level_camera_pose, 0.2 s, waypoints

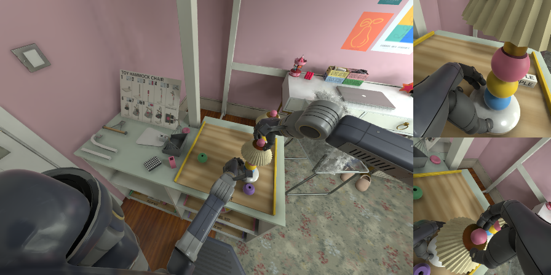R 210 424 349, 0 100 0, -20 0 98, 42, tips 15 18 124, 24 75 125, 6 75 125, -10 40 66, -21 39 60. L 182 630 345, 67 72 20, 21 8 -98, 61, tips 7 -8 124, 24 -83 125, 6 -84 126, -10 -40 66, -21 -40 59. Base. Camera 678, 1 75 66, 100 -1 0
R553606337500600500480500598042t500500500i500500500m500500500r500500500l500500500 L545658336567572520521508402061t500500500i500500500m500500500r500500500l500500500 B500500500

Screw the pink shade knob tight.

R553606337500600500480500598041t500501500m499500500 L545658336566573520520508402062t507501501i500497500m500497499
